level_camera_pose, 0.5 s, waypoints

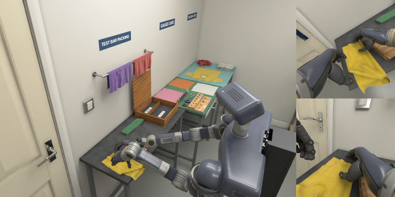R -183 992 1030, -61 71 -36, -78 -45 44, 43, tips 15 18 124, 21 76 125, 4 76 125, -13 76 122, -28 78 109. L -139 943 902, 11 98 16, 86 -1 -51, 74, tips 15 -2 125, 21 -91 126, 4 -91 126, -12 -91 122, -27 -92 108. Base. Camera 1831, 1 48 88, 100 -1 0
R454748507439571464422455544043t500500500i500500500m500500500r500500500l500500500 L465736475511598516586499449074t500500500i500500500m500500500r500500500l500500500 B500500500

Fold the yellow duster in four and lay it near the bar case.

R453752508439571464422456545043t500501500m500499500l500499500 L463736476514598512586494449080t500503500i500497500m500497500r500497500l500497498
